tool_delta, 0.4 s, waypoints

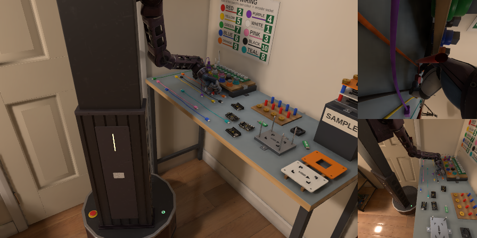R 185 644 1276, -1 67 -74, 100 0 -1, 11, tips 14 23 90, 14 57 91, 5 36 62, -9 33 56, -18 33 50. Base. Camera 1446, 0 53 85, 100 -1 0

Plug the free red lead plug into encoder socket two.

R500500500500500500492t501504500i501492500m500500500r500500500l500500500 B500500500
